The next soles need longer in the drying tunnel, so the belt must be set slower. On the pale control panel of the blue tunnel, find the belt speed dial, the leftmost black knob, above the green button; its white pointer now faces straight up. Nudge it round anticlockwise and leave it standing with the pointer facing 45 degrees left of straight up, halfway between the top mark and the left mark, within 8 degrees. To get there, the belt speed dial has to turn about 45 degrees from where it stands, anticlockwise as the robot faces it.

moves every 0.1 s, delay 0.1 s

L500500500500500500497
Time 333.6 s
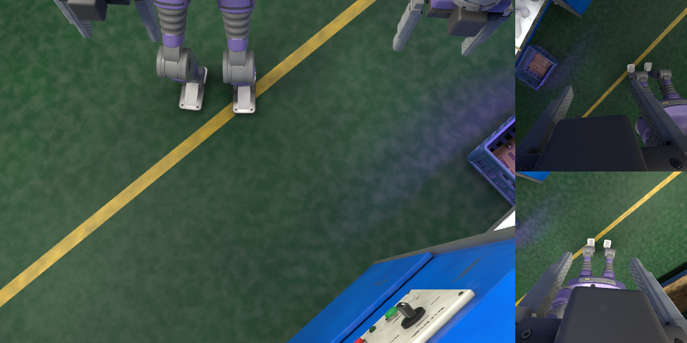C578 R452660331500600500400500507080e426652406 L556664328500600500400500507080e518650404

L499503495497499499500
L497507488494497498492
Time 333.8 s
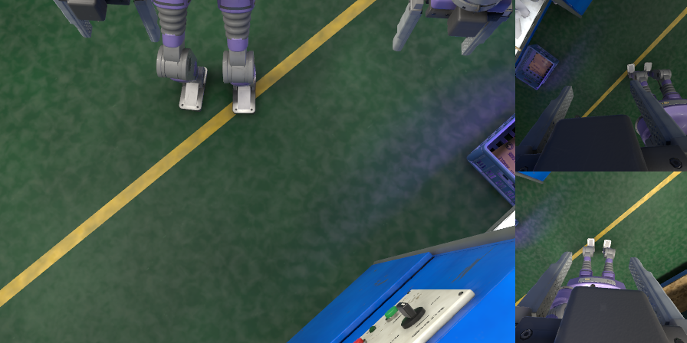C578 R452660331500600500400500507080e426652406 L556664328500600500400500507080e518650404

L495512480490496496500
L493516473485494495494
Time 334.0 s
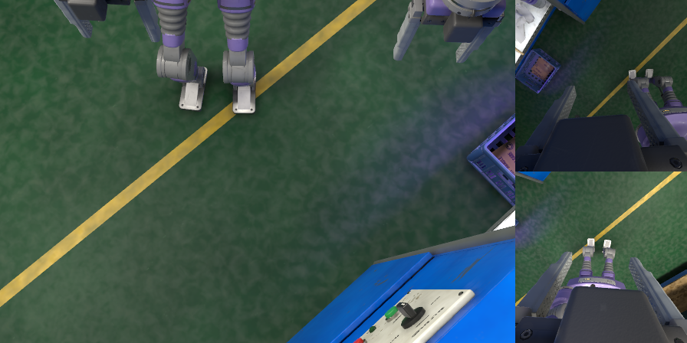C578 R452660331500600500400500507080e426652406 L555666325502600494400502504072e516648407

L492518470483493494500
L491518469482493494495
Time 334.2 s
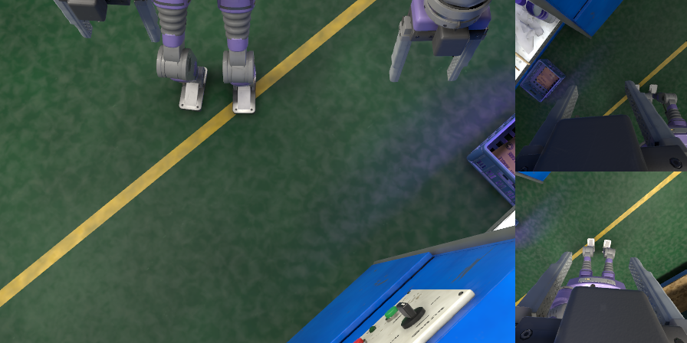C578 R452660331500600500400500507080e426652406 L553670318507598482400507499066e511645413

L491518469482493494500
L491518470483493494494
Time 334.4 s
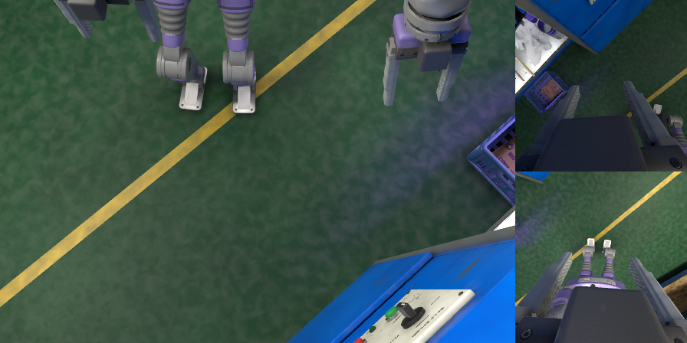C578 R452660331500600500400500507080e426652406 L551674312512595470401510492061e507643419

L490518470483494494500
L490518470483494494495
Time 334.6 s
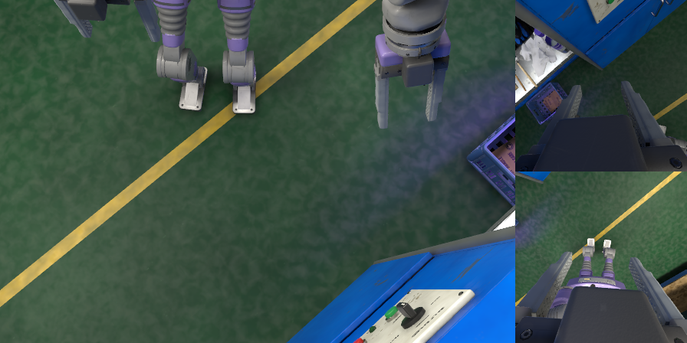C578 R452660331500600500400500507080e426652406 L549678305518589459402514486055e504641425

L491517470482493494500
L491517471482493494494
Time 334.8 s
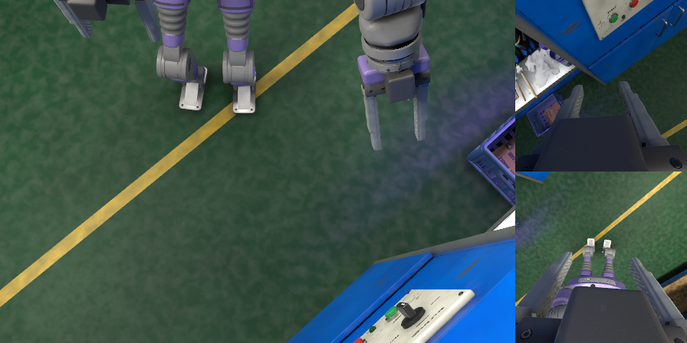C578 R452660331500600500400500507080e426652406 L547682299524582449403516479050e502640428

L491517471483493494500
L491516471483493494500
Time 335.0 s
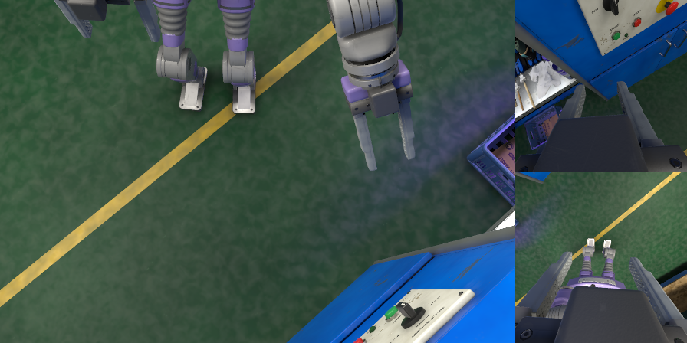C578 R452660331500600500400500507080e426652406 L545686292531574440406517472044e502640431

L491516471483493494500
L491516472483493495500
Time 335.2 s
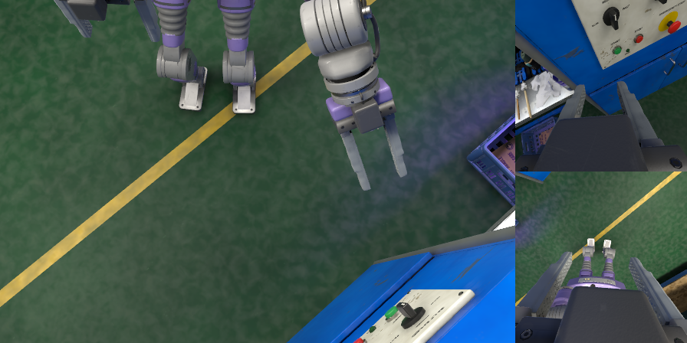C578 R452660331500600500400500507080e426652406 L543690286538564433408517464044e502640430

L491516472483493495500
L492516471483493494497
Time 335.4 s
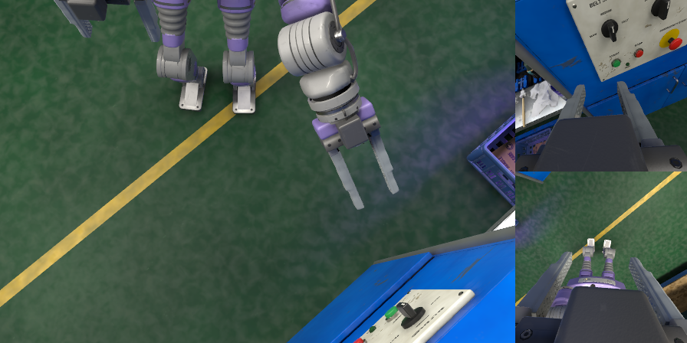C578 R452660331500600500400500507080e426652406 L541693280543553427411515458044e502641428

L493515471483493494497
L495514471482493494500
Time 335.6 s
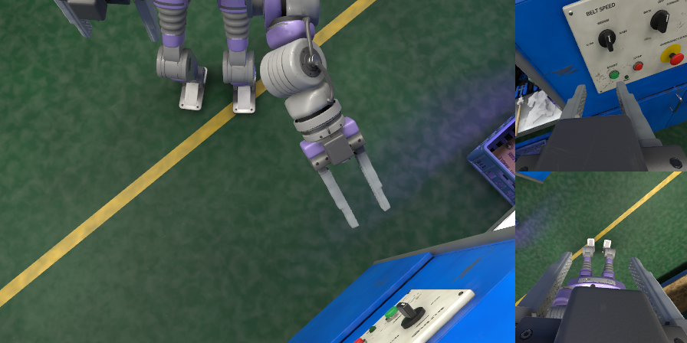C578 R452660331500600500400500507080e426652406 L539697273549541424414513451041e502642422

L497513470482493494500
L499513470483493494500
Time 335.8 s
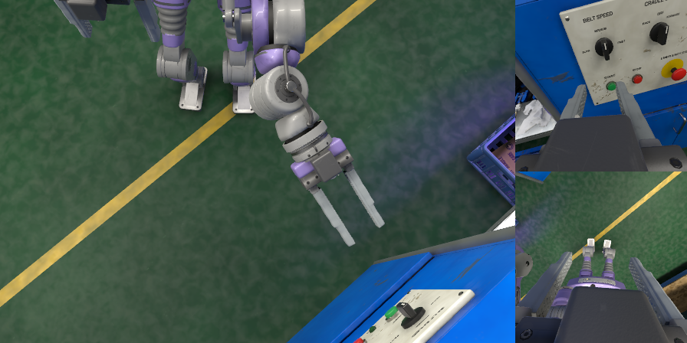C578 R452660331500600500400500507080e426652406 L538700267555529421417510445041e502644415

L502510472484494495500
L505507474486494495500
